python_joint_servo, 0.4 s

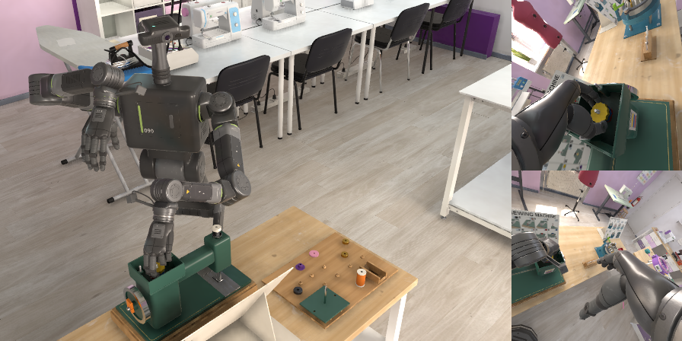R joints 119 12 -83 79 -99 94 -114, 505 9 536, 0 0 -100, 100 0 0, 96, tips 15 -12 123, 21 106 124, 4 106 125, -13 107 122, -28 104 102. L joints 58 18 -36 79 26 -87 29, 627 160 255, 0 0 -100, -100 1 0, 37, tips 15 -20 124, 23 -72 125, 6 -72 125, -10 -43 56, -22 -42 51. Torso joints 372. Base. Camera 1712 638 1280, -84 -15 -52, -17 99 -1
right.servo_j([2.080, 0.217, -1.446, 1.374, -1.721, 1.635, -1.995])
right.gripper.move(0.096)
right.move_thumb(0.015, -0.012, 0.123)
right.move_index(0.021, 0.106, 0.124)
right.move_middle(0.004, 0.106, 0.125)
right.move_ring(-0.013, 0.107, 0.122)
right.move_little(-0.028, 0.104, 0.102)
left.servo_j([1.009, 0.313, -0.620, 1.375, 0.460, -1.512, 0.500])
left.gripper.move(0.037)
left.move_thumb(0.015, -0.020, 0.124)
left.move_index(0.023, -0.072, 0.125)
left.move_middle(0.006, -0.072, 0.125)
left.move_ring(-0.010, -0.043, 0.056)
left.move_little(-0.022, -0.042, 0.051)
torso.move(0.372)
base.move(0.000, 0.000, 0.000)

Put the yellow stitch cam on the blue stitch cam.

left.servo_j([1.008, 0.312, -0.620, 1.373, 0.459, -1.510, 0.500])
left.gripper.move(0.038)
left.move_thumb(0.015, -0.019, 0.124)
left.move_index(0.023, -0.073, 0.125)
left.move_middle(0.006, -0.073, 0.125)
left.move_ring(-0.011, -0.043, 0.056)
left.move_little(-0.021, -0.042, 0.051)
